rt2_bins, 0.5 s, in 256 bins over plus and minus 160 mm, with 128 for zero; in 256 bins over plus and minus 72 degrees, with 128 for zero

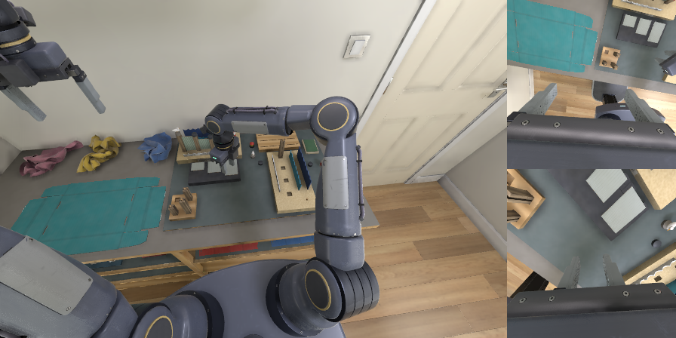R 517 -24 169, 0 0 -100, 72 -70 0, 36. L 482 293 497, 0 0 -100, 0 -100 0, 110. Base. Head -13 52. Camera 47 -16 747, 60 -14 -79, -22 -97 0

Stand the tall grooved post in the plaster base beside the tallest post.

0 91 214 122 128 128 167 171 128 128 128 128 128 128 0 128 128 128 128 128
